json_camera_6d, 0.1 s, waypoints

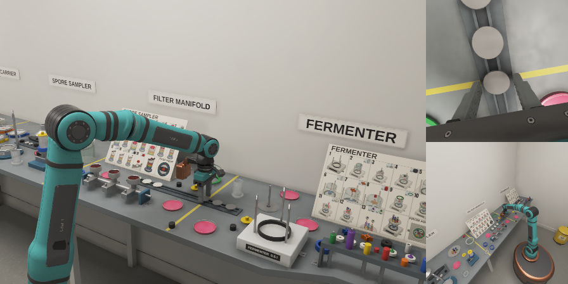R -35 227 1532, -3 94 33, -47 27 -84, 52. Base. Camera 745, 3 -94 -33
{"arm": {"position": [-0.035, 0.227, 1.532], "rotation": [0.880, 0.180, -0.439, -0.473, 0.274, -0.837], "gripper": 0.052}, "base": [0.000, 0.000, 0.000]}

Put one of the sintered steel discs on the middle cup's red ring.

{"arm": {"position": [-0.035, 0.228, 1.533], "rotation": [0.881, 0.183, -0.437, -0.473, 0.276, -0.837], "gripper": 0.050}, "base": [0.000, 0.000, 0.000]}
